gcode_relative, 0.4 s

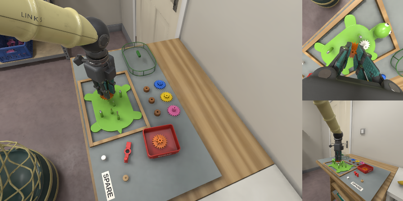R 743 -140 87, 1 1 -100, 86 50 1, 17. Camera 668 -559 594, 32 49 -81, 88 -48 6

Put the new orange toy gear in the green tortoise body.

G91 G1 X-1.2 Y-1.3 Z-6.9 A0.0 B0.0 C-2.0 S13.2
